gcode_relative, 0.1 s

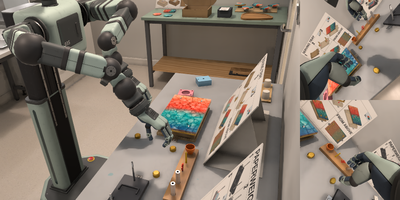R 628 -293 131, -1 0 -100, 100 0 -1, 41, tips 12 13 104, 17 66 105, 3 66 105, -10 67 102. L 477 -121 131, -2 0 -100, -100 1 2, 40, tips 13 -13 104, 17 -65 105, 3 -66 105, -10 -66 102. Base. Camera 925 -973 700, -37 79 -49, 92 38 -7

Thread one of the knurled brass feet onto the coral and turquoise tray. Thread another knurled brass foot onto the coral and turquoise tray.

T1 G91 G1 X0.0 Y0.0 Z0.0 A0.0 B0.0 C0.0 S40.8
T2 G91 G1 X0.0 Y0.0 Z0.0 A0.0 B0.0 C0.0 S40.0
M100 (base) 0.8 -11.2 0.0
